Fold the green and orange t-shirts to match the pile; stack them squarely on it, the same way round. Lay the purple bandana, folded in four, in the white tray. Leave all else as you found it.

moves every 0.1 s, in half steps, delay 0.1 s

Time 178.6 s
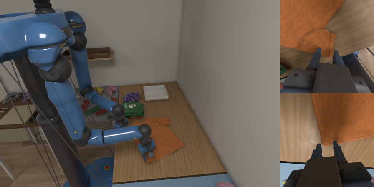C532 R504719406506600502590493544036e422650390 L461719456503600506444507418038e397650501

R497518501 L499518497
R500516500 L498516499
R500516500 L500514500
R500514500 L500514500
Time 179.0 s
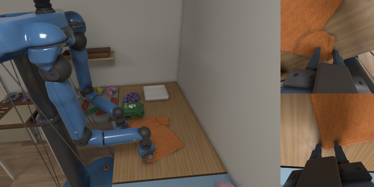C532 R504724406506600503590493544040e423650390 L461724455503600506444507418041e398650500

R500510500 L501512498500500500497
R500506500
L500504500500500500490
hold
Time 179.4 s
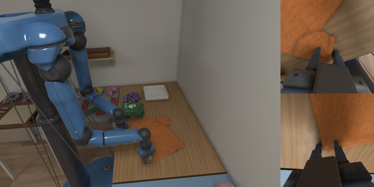C532 R504725406506600503590493544040e423650390 L461725455503600506443506418032e398650500

L502504501500500500509
hold
hold
hold
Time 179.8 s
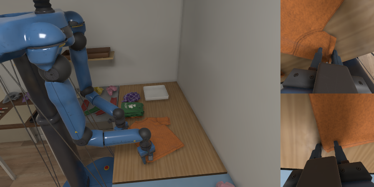C532 R504725406506600503590493544040e423650390 L461725454503600505443506418031e398650500

hold
hold
hold
R500506500501500498496 L498504499500500500497
hold
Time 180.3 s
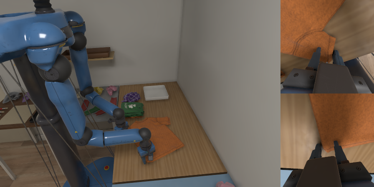C532 R504725406506600503590494544040e423650390 L461725455503600505443506418039e398650500

L498504499502500501500
hold
hold
hold
R502506501500500500497 L500504500500500500496
